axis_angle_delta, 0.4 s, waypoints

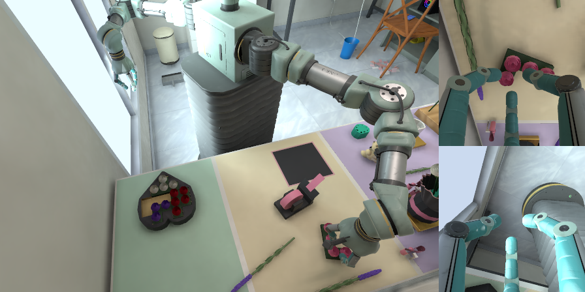R 405 -299 150, 0 0 -100, -90 43 0, 34, tips 0 -25 147, 22 13 146, -22 12 146. L 173 746 87, 0 0 -100, 18 -98 0, 34, tips 0 26 146, 22 -12 146, -21 -13 146. Base. Camera 530 705 791, -31 -54 -78, -82 57 -6

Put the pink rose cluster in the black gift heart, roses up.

right position: 0.0 0.0 0.0; rotation: 1.00 0.07 -0.04 0.1; gripper: 3.5; thumb: 0.0 0.0 0.0; index: 0.0 0.0 0.0; middle: 0.0 0.0 0.0
left position: -2.2 2.0 -1.1; rotation: 0.27 -0.06 -0.96 0.9; gripper: 3.5; thumb: 0.0 -0.1 0.0; index: 0.0 0.0 0.0; middle: 0.0 0.0 0.0
base: 0.0 0.0 0.0
